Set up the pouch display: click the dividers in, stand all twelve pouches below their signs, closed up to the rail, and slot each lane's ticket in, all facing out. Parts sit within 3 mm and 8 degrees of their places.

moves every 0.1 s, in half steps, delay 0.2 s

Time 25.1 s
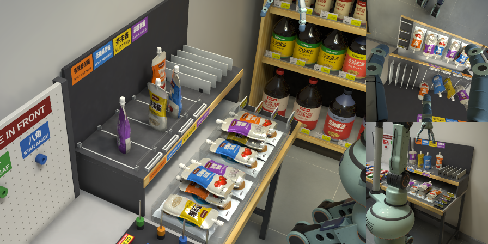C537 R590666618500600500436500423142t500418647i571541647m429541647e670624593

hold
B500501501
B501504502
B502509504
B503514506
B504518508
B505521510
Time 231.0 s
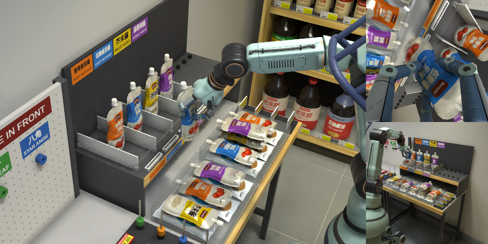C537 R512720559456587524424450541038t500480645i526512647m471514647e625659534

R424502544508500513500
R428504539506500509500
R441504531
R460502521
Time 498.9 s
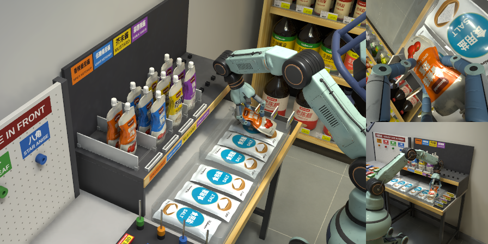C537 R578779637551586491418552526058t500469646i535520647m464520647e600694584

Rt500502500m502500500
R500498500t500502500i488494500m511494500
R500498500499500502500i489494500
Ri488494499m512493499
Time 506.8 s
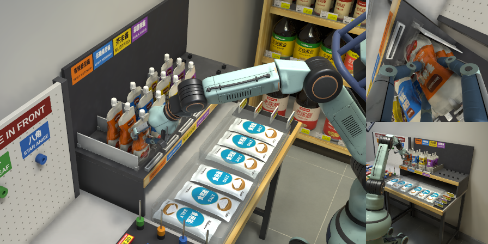C537 R479736545446579528430439536038t500480645i528513646m472514647e598674535

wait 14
R500496500
R500492500
R500488500500498500500
R500486500499494502500
R502490501500492503500t500502500
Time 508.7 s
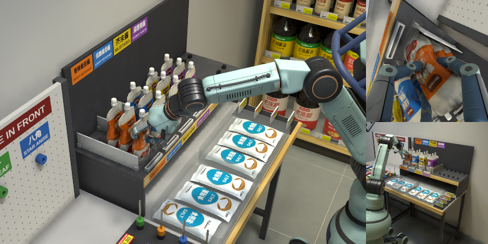C537 R479735545446579528430439536039t500480645i528513646m472514647e598674535

R503496502502490501500
R502504501500490500500
R500508500
R500508500500498500500i492498498
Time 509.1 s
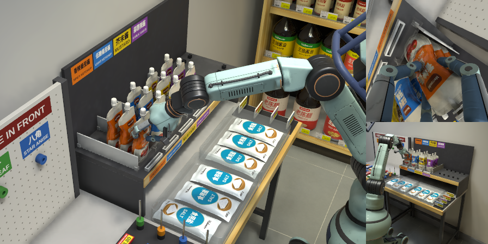C537 R479734546443579525428438532039t500480646i528513646m472514647e599673536

R502506501
R502504501
Rt500502499
hold
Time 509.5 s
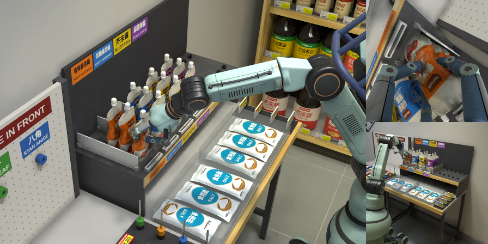C537 R479736546443579524427438530038t500480646i527513646m472514647e600673536

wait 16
R500496500
R500492500
R501488498
R504490498
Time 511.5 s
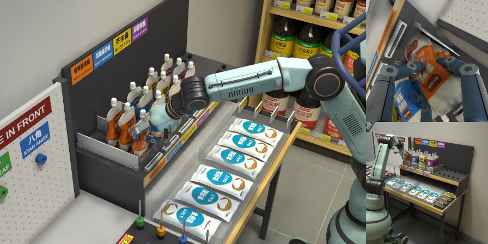C537 R479735546443579524427438530038t500480645i527513646m472514647e600673536

R504496498
R504504498
R502508497
R501506498
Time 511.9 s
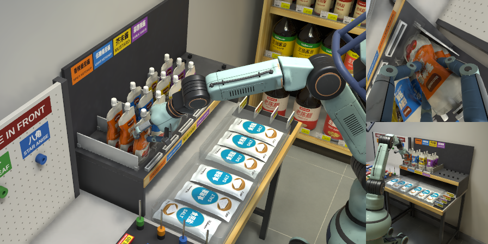C537 R479735545443579524427438530038t500480646i527513646m472514647e600673536

hold
R502502501
hold
hold
hold
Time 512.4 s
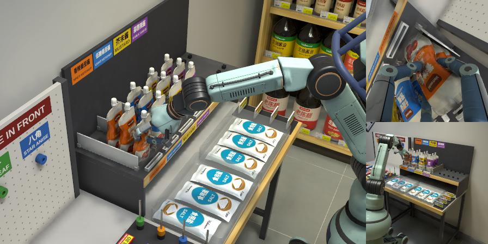C537 R480736545443579524427438530038t500480645i526513646m472514647e600673536

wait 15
R498496499
R498492499
R500492500500498500500
R500492500
R499496502
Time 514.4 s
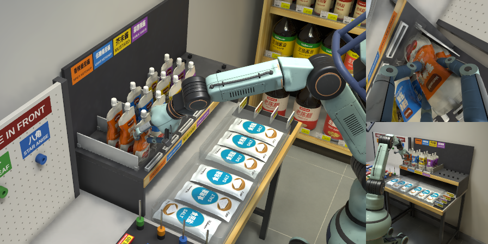C537 R479735545443579524427438530038t500480646i526513646m472514647e600673536

R497504500
R500506500
R500506500
hold
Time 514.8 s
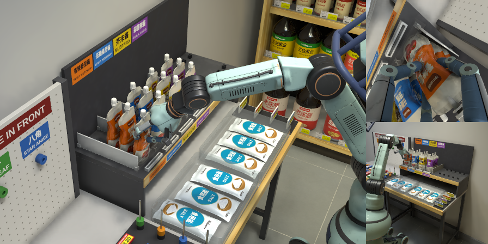C537 R479735545443579523427438530038t500480646i527513646m472514647e600673536

R500502500
hold
hold
hold
hold
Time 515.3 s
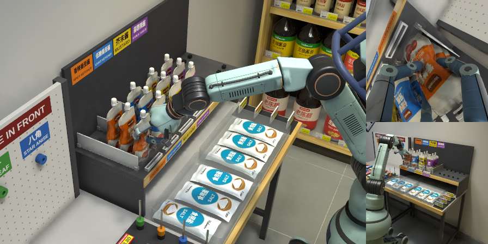C537 R479736545443579523427438530037t500480645i526513646m472514647e600673536

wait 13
R500496500
R500490500
R500488500
R500488500
R499496502
R499504502
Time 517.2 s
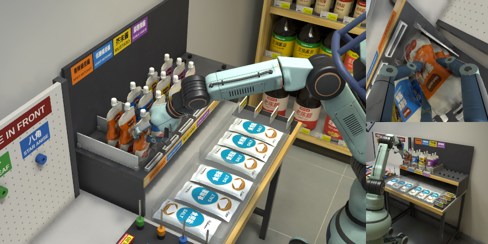C537 R479735545443579523427438530038t500480646i527513646m472514647e600673536

R499510502
R500508500
hold
hold
